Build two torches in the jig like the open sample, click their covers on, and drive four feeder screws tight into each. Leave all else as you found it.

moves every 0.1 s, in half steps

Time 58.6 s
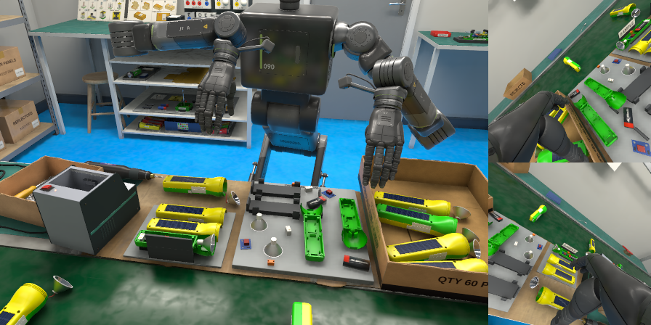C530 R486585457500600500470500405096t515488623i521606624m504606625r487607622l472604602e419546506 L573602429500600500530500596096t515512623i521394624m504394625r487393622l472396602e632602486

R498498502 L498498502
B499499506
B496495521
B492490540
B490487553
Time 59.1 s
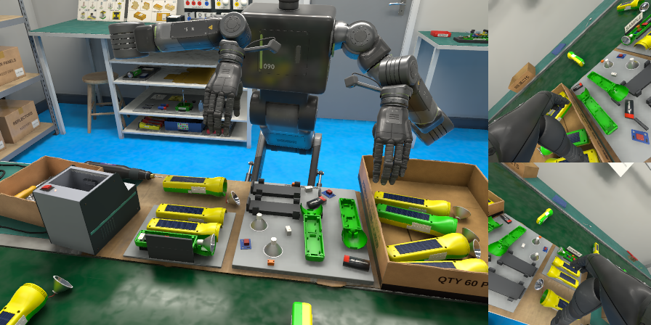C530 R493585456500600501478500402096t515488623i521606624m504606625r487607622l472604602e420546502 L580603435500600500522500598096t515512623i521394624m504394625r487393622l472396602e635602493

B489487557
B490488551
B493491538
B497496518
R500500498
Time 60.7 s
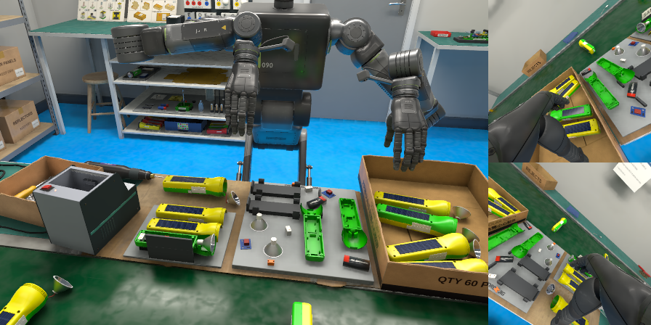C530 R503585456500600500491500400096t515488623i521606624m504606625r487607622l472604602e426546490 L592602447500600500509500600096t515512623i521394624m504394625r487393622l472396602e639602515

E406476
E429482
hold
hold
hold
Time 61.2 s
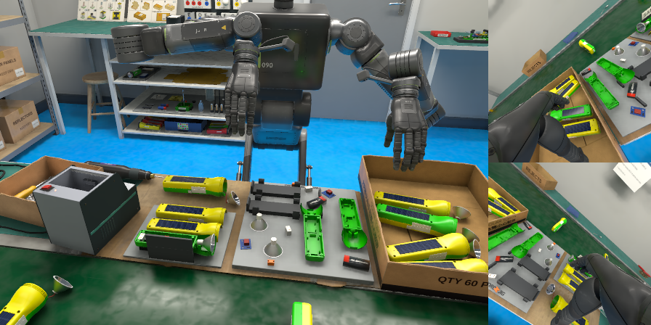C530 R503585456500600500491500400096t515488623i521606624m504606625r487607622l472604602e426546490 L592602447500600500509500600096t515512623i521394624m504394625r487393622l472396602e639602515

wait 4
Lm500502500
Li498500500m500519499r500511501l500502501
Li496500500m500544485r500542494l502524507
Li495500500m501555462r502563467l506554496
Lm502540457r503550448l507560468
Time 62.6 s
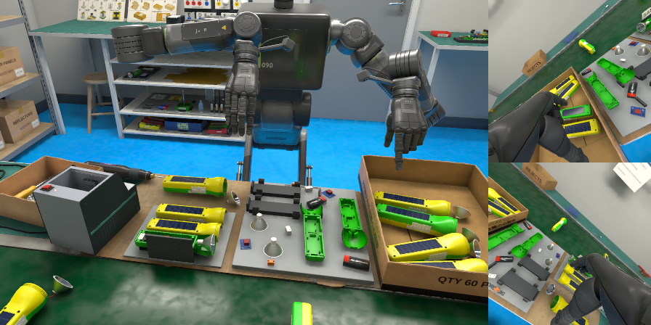C530 R503585456500600500491500400096t515488623i521606624m504606625r487607622l472604602e426546490 L592602447500600500509500600071t515512623i515395624m506457576r490461569l478461562e639602515

L472506498499508498500t500489501i500511501
L444520493499522494500t500488501i500514501
L416536491498540490500t500487500i500514500
L397548488495556485500t500489500i500506500
L393550488492564484500t500494500i500504500
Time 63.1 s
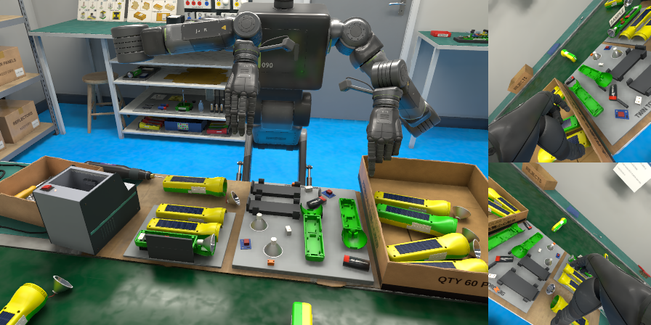C530 R503585456500600500491500400096t515488623i521606624m504606625r487607622l472604602e426546490 L577609445507600498534500594044t515494624i516414625m506457574r490460566l479461560e633604510

L393552488491568485500t500496500i500505500
L395552487490568487500t500491500i500512500m500500498r500500498l500500498
L398550490489562490500t500499500i499500500m500499500r499500500l501500500
L410546491488552493500m500500501r500500501
L430542493491536495500i500494500m500500501r500500501l500500501
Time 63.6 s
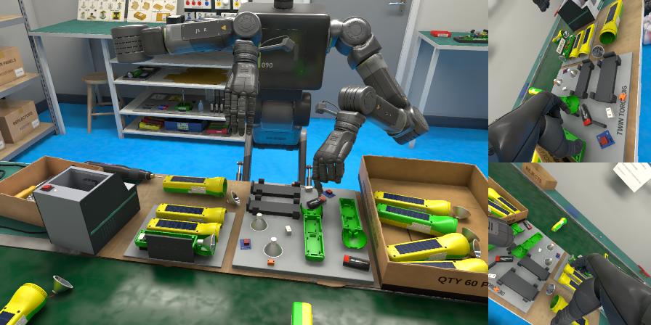C530 R502585456500600500491500400096t515488623i521606624m504606625r487607622l472604602e426546490 L552623441514598484578499563037t515489624i515417625m506456574r490460566l479461559e623608503

L454538495495522498500
L478526499
L494512501498504501500
hold
hold
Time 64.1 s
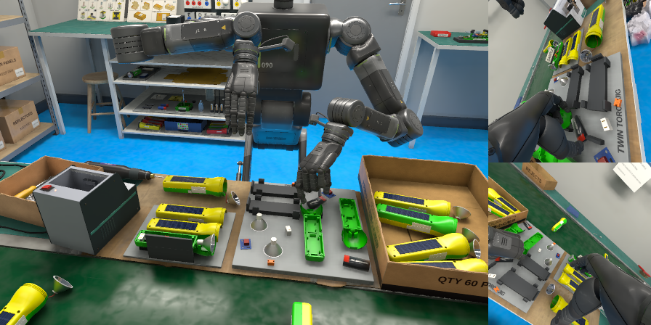C530 R502585456500600500491500400096t515488623i521606624m504606625r487607622l472604602e426546490 L546629440513597480584500554040t515491624i515415625m506456574r490460566l478461560e619609503

hold
hold
hold
L499494503
hold
hold
L501498502
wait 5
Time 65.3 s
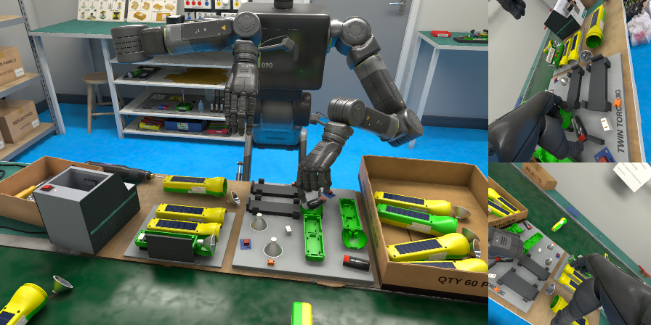C530 R502585456500600500491500400096t515488623i521606624m504606625r487607622l472604602e426546490 L546628440513597480584500554040t515491624i515415625m506456574r490460566l478461560e620609503

L505506502
L507514501
L507518501
L503514501
L501508502
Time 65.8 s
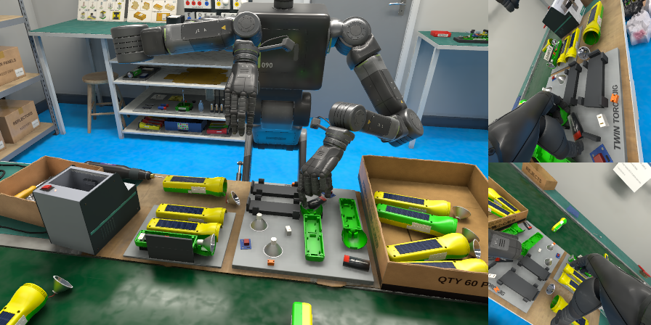C530 R502585456500600500491500400096t515488623i521606624m504606625r487607622l472604602e426546490 L547632440513597480584500554040t515491624i515415625m506456574r490460566l478461560e621610504

hold
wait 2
Lt500494500i500505500
hold
Li500505500
Lt500496500i500505500
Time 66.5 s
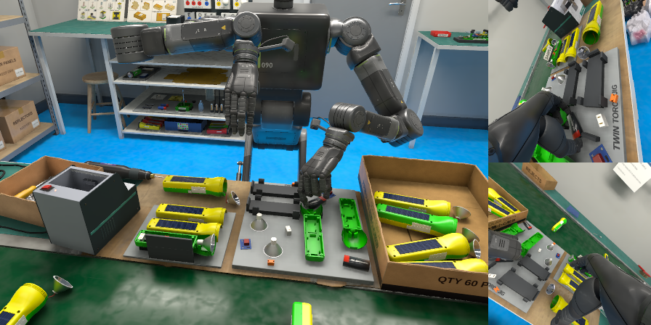C530 R502585456500600500491500400096t515488623i521606624m504606625r487607622l472604602e426546490 L547632440513597480584500554032t515486624i515421625m506456574r490460566l478461560e621610505

Li500505500
Lt500499500i500502500
Lt500495499i500505499m500500499r500500498l501500499
Lt501490499i501509499m500500497r500500497l501500497
Lt501489499i501510499r500500497
Lt501487499i501512499m500500497r500500497l501500497
Lm500500497r500500497
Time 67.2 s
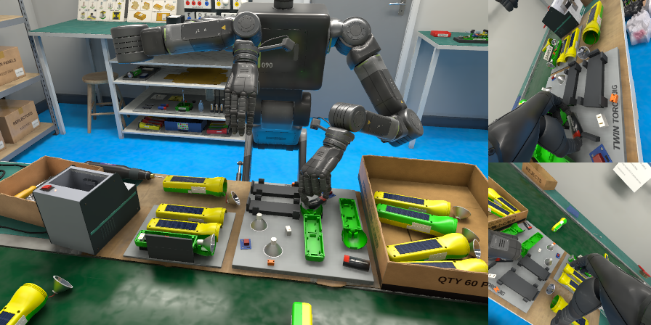C530 R502585456500600500491500400096t515488623i521606624m504606625r487607622l472604602e426546490 L547632440513597480584500554030t515484624i515423625m506456571r490460562l479461556e621610505

Lm500500497r500500497l500500498
Li501512498m500500497r500500497l500500498
L501496502
L501480502499498498500m500500497r500499497l500499498
L500458500499492498500
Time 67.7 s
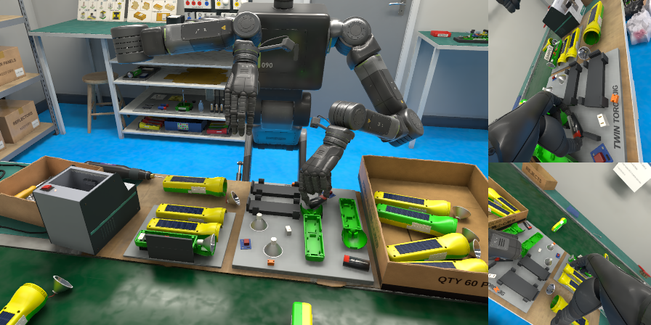C530 R502585456500600500491500400096t515488623i521606624m504606625r487607622l472604602e426546490 L547630440514597480584500555030t515485625i515423625m506456566r490460558l479460553e621610504

L502432499498466501500m500500497l500499498
L506424499500436500500
L521442497500420500500m500499498r499499499l500499499
L532474494500416500500
L531518495500420500500
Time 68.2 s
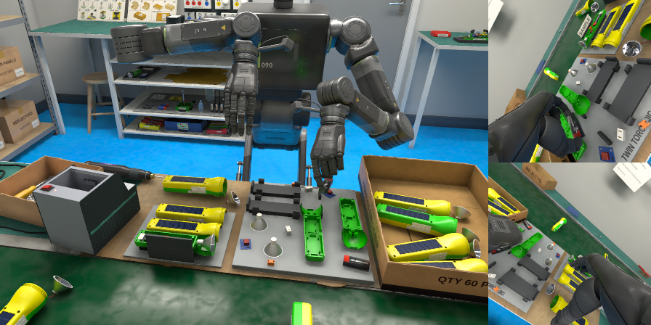C530 R502585456500600500491500400096t515488623i521606624m504606625r487607622l472604602e426546490 L552618439522597490540500592030t515485625i515423625m506455563r490459557l478459551e612610498

L518548496500432500500t500487498r500498499
L508558498500456500500
L503548501499478498500
L501526502
hold
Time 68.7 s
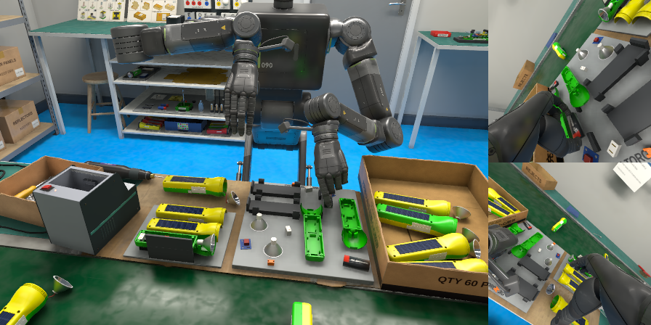C530 R502585456500600500491500400096t515488623i521606624m504606625r487607622l472604602e426546490 L554629439524597497513500599030t515484625i515423625m506455563r490457556l478459551e606615502

L501500502
hold
hold
L501506502
L501512502
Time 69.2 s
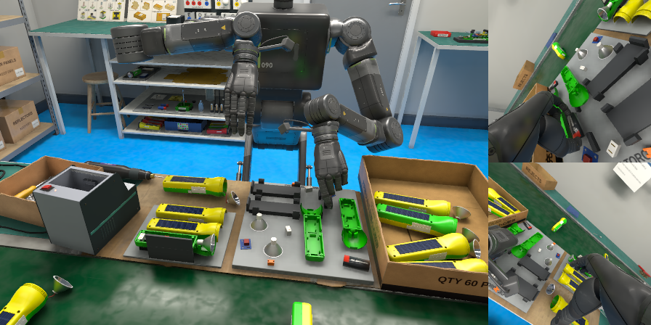C530 R502585456500600500491500400096t515488623i521606624m504606625r487607622l472604602e426546490 L554630439524597497514500599030t515484625i515423625m506455563r490457556l478459551e606615502

L501514502
L500508500
hold
hold
L501498502
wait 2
Lt501494499i501506499
Lt500501500i500501500
Li500499500
Lt500501500i500498500
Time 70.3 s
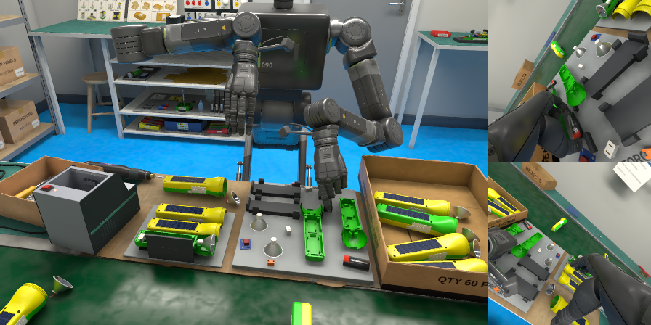C530 R502585456500600500491500400096t515488623i521606624m504606625r487607622l472604602e426546490 L554632439524597497514500599033t515486625i515422625m506455563r490457556l478459551e607616503

Lt500502500i500498500
Lt500503500i500498500
Lt500504500i500496500m500501504r500502503l500501502
Lm500501507r500503504l501502505
Lm500502507r500502506l500501504
Li500499500m500500506
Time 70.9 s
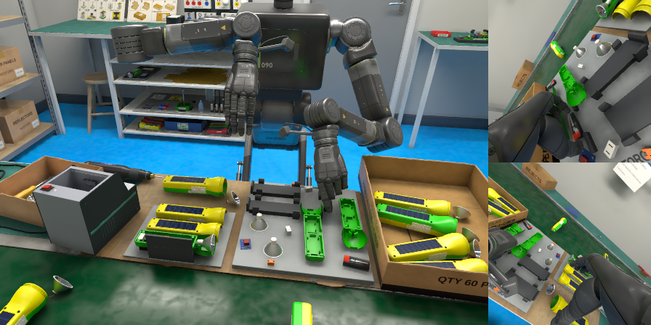C530 R502585456500600500491500400096t515488623i521606624m504606625r487607622l472604602e426546490 L554632439524597497514500599038t515490624i515417625m506457570r490460561l478460556e607616503

L499494503m500500504l500500502
L499488503m500499503r500500502
L501480502r500500502
L500474500r500500502l501500502
L501476502r500500502
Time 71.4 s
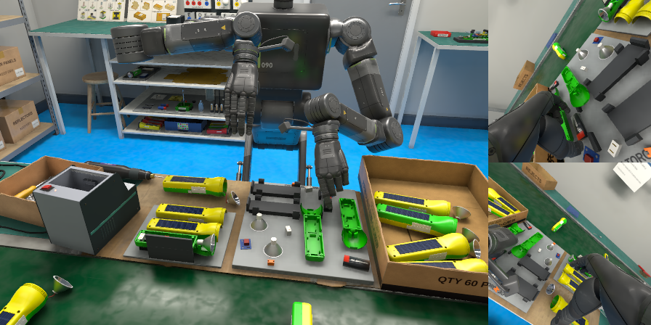C530 R502585456500600500491500400096t515488623i521606624m504606625r487607622l472604602e426546490 L554628439524597497514500599039t515491624i515417625m506456574r490460565l479460558e606615502

Lt500499500r500500502
L501494502l500501501
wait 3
Ri499500500m500493500r500499500
Ri497500500m500467494r500480501l501492504
Ri495500500m501445473r501448487l503463506
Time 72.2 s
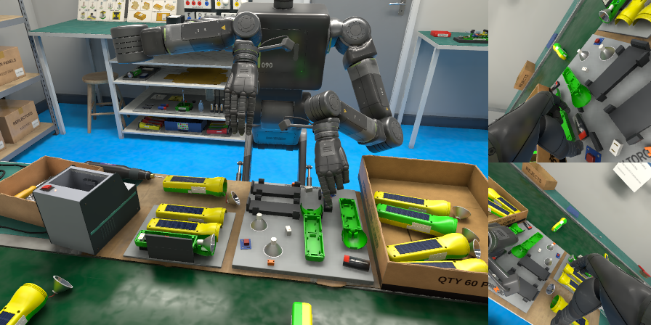C530 R502585456500600500491500400096t515488623i520606624m504593625r487601622l472602603e426546490 L554627439524597497514500599039t515490624i515417625m506456574r490460566l478461560e606615501

Ri495500500m502450457r502438457l507439486
Rm502474461r502460447l506448460
Rm501492479l504475456
Rr501499488l501496474
Rm500499495r500500498
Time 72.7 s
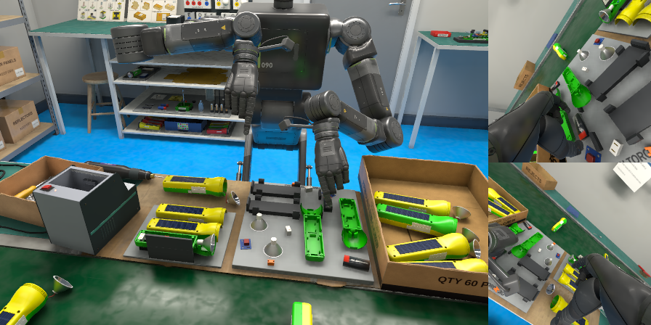C530 R502585456500600500491500400072t515488623i515605624m506543578r490540569l479538565e426546490 L554627439524597497514500599039t515490624i515417625m506456574r490460566l478461560e606615501

Rm500500496r500500498
R505502497500496500500t500505502i500490502r500500497l500501496 L504490503499500503500
R515508484501490502500t500510502i500484502r500500497 L512472503499502503500
R532524465499474503500t500511501i500484501 L533452504501510506500
R552546445498450505500t500512500i500489500 L564436505503520512500
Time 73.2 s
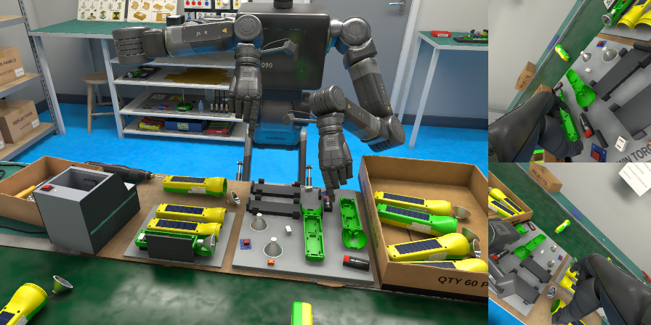C530 R505587453499600501499501400055t515497625i515590626m506543574r490540566l479539559e428548489 L556622439522598496516500599039t515490624i515417625m506456574r490460566l478461560e609614501

R564562430497430508500t500510500i500490500 L587428508506528517500
R570568423495414509500t500511500i500496500e526536485 L597424510508534521500
R568566424493406508500t500510500i500496500e530532484 L595424510508536521500
R565566427492404506500t500508500i501491499m500500499e540532481 L587430510507532519500
R561562432491410504500t500498500i500499500m501500500e549524477 L567442511507524514500
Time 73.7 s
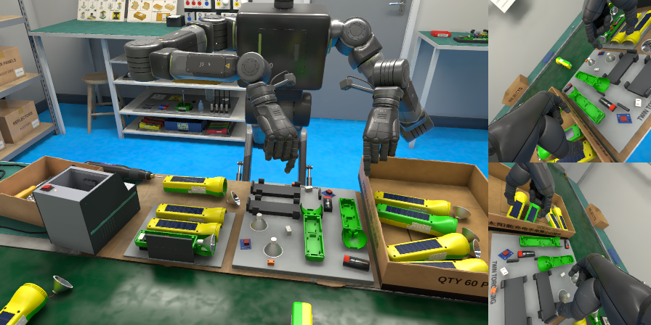C530 R522604434492600495566501425034t515513625i515579625m506543574r490540566l479539559e436556485 L579605441505600498543500590039t515490624i515417625m506456574r490460566l478461560e629605507

R555556434490418502500t500501500i500501500m501500500e560524476 L547456507504516509500
R550552437490424502500m500500501 L534472506503510505500
R551552439491434500500m499500500 L518482505
R551552439491442500500 L506492504
R542548454493456499500
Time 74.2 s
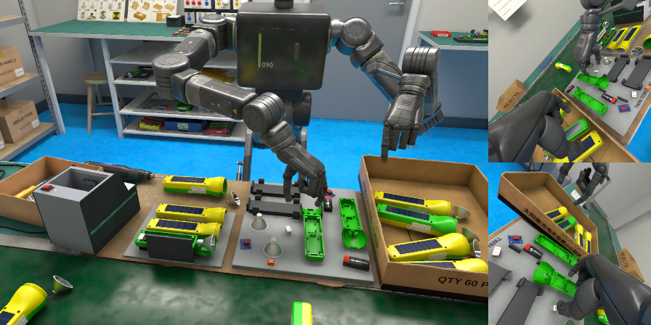C530 R536619417497599485598500478033t515513625i515580625m506543574r490540566l479539559e456565479 L587598442500600499550501587039t515490624i515417625m506456574r490460566l478461560e635602508

R528538469496472500500
R511522486497488499500
R502506495497496499500
hold
hold
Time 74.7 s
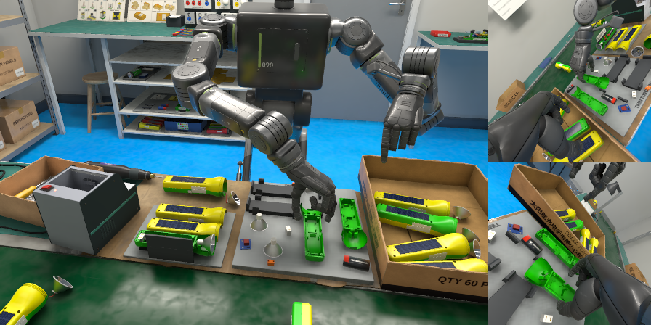C530 R540624412499598483600499491033t515513625i515580625m506543574r490540566l479539559e465570478 L587598442500600499550501587039t515490624i515417625m506456574r490460566l478461560e634602508

hold
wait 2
R497496504
R497494504
hold
hold
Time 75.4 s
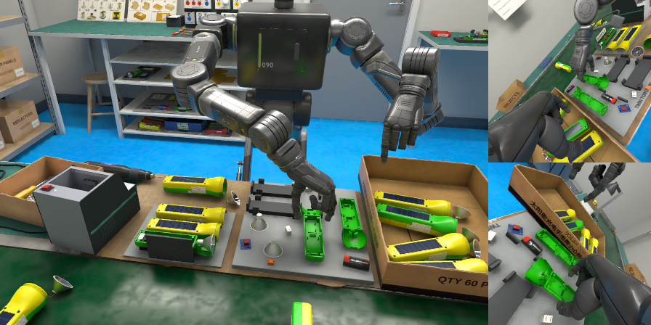C530 R540624413499598482600499491033t515513625i515580625m506543574r490540566l479539559e465569478 L587598442500600500550501587039t515490624i515417625m506456574r490460566l478461560e634602508

hold
R499498503
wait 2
R500522500
R500542500499500503500
R501542502
R500522500
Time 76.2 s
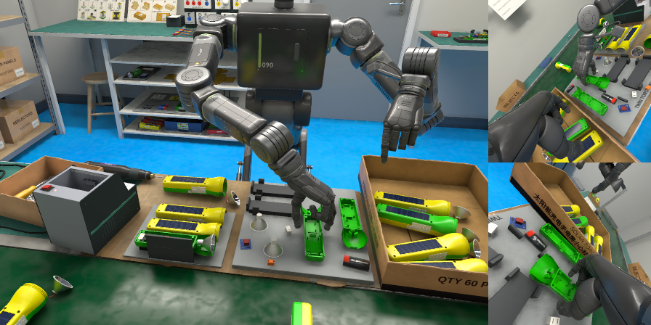C530 R540631412498598482600500491033t515513625i515580625m506543574r490540566l479539559e467573479 L587598442500600500550501587039t515490624i515417625m506456574r490460566l478461560e634602508

R498508501
hold
hold
Rt500502500i500497500
Rt500505500i500495500
Ri500495500
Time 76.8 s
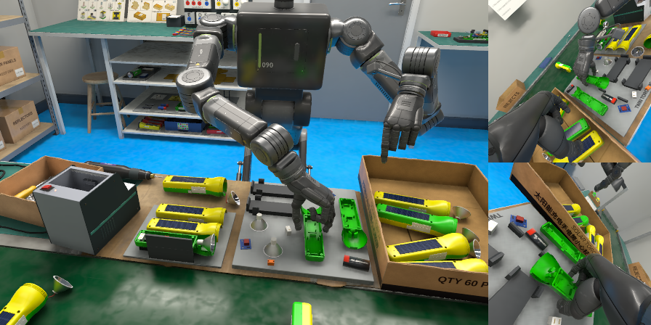C530 R540632412498598482600500491029t515516625i515577625m506543574r490540566l479539559e468573479 L587598442500600500550501587039t515490624i515417625m506456574r490460566l478461560e634602508

Rt500504500i500495500
Rt500504500i500495500
Rt500505500i500495500
Rt500505500i500495500
Rt500503499i500496499
Rt500509498i501490498m500500498r500500498l500500498
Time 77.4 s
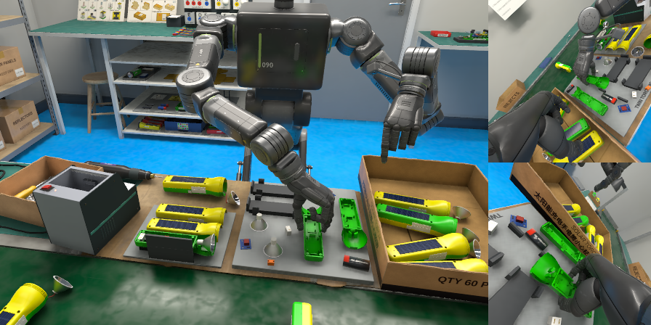C530 R540632412498598482600500491022t515520625i515572626m506543574r490540566l479539559e468573479 L587598442500600500550501587039t515490624i515417625m506456574r490460566l478461560e634602508

Rt501516496i502484496m500500497r500500497
Rt501518496i502483496m500500497r500500497l501500497
Rt501518496i502482496m500500497r500500497
R499498503m500500497r500500497l501501498
Rm501500497r500500497l500500498
Rm501500497r500500497l500500498
